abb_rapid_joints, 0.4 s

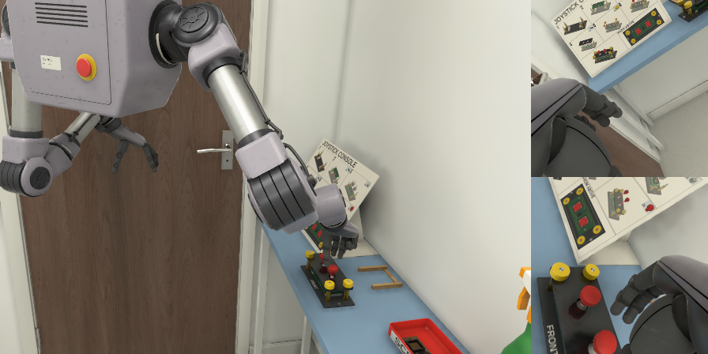R joints -39 42 110 10 -34 39, 305 -454 904, 1 0 -100, 99 -14 1, 42, tips 15 18 124, 23 75 125, 5 76 126, -11 40 66, -27 38 59. L joints -17 -2 139 25 -94 -39, 320 190 1019, 0 0 -100, -70 72 0, 96, tips 15 12 123, 26 -105 124, 5 -106 125, -16 -106 122, -40 -102 103. Torso joints 615. Base. Camera -721 -684 1484, 87 37 -34, 41 -91 6
T_ROB_R: MoveAbsJ [-38.8,41.7,109.8,9.5,-33.8,38.8], vmax, fine, tool0;
T_ROB_R: g_MoveTo 42.3;
T_ROB_R: Set_thumb [14.6,18.1,124.3];
T_ROB_R: Set_index [23.0,75.2,125.5];
T_ROB_R: Set_middle [5.0,75.6,125.6];
T_ROB_R: Set_ring [-11.3,39.9,65.6];
T_ROB_R: Set_little [-27.1,37.7,59.1];
T_ROB_L: MoveAbsJ [-17.3,-1.5,139.2,24.8,-94.2,-38.5], vmax, fine, tool0;
T_ROB_L: g_MoveTo 96.0;
T_ROB_L: Set_thumb [15.0,12.0,123.1];
T_ROB_L: Set_index [25.9,-105.4,124.4];
T_ROB_L: Set_middle [5.0,-106.2,125.3];
T_ROB_L: Set_ring [-16.1,-106.4,121.7];
T_ROB_L: Set_little [-39.7,-102.0,103.2];
Set_torso [614.7];
Set_base [0.0,0.0,0.0];

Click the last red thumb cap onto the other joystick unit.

T_ROB_R: MoveAbsJ [-52.0,50.2,123.9,-3.8,-38.6,59.4], vmax, fine, tool0;
T_ROB_R: g_MoveTo 42.1;
T_ROB_R: Set_thumb [14.6,17.6,124.9];
T_ROB_R: Set_index [22.9,75.4,125.5];
T_ROB_R: Set_middle [5.0,76.0,125.5];
T_ROB_R: Set_ring [-11.5,40.1,65.3];
T_ROB_R: Set_little [-27.1,37.8,59.3];
T_ROB_L: MoveAbsJ [-17.3,-1.6,139.2,24.7,-94.3,-38.6], vmax, fine, tool0;
Set_base [0.0,-0.1,0.0];
